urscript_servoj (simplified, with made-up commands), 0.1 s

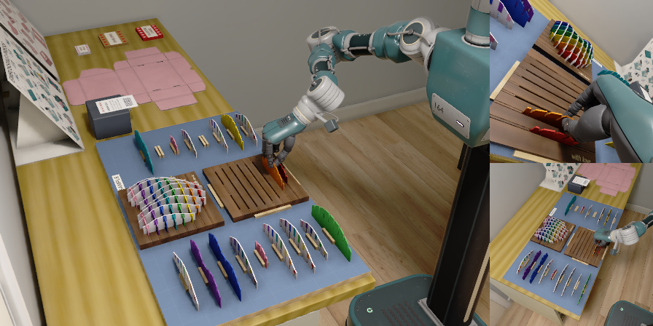R joints 36 65 -54 137 21 -81 71, 452 -196 77, 15 -6 -99, 98 -10 15, 0, tips 15 40 124, 17 52 125, 7 45 63, -10 42 56, -22 42 51. Torso joints 658. Camera 956 889 947, -29 -75 -59, -93 37 -1
servoj([0.6285, 1.1331, -0.9421, 2.3978, 0.3722, -1.4202, 1.2372])
rq_move(255)
set_thumb([0.015, 0.040, 0.124])
set_index([0.017, 0.052, 0.125])
set_middle([0.007, 0.045, 0.063])
set_ring([-0.010, 0.042, 0.056])
set_little([-0.022, 0.042, 0.051])
set_torso([0.658])

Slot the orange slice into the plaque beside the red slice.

servoj([0.6096, 1.1583, -0.9304, 2.3909, 0.3889, -1.3669, 1.2557])
set_thumb([0.017, 0.048, 0.121])
set_index([0.017, 0.044, 0.122])
set_ring([-0.011, 0.042, 0.056])
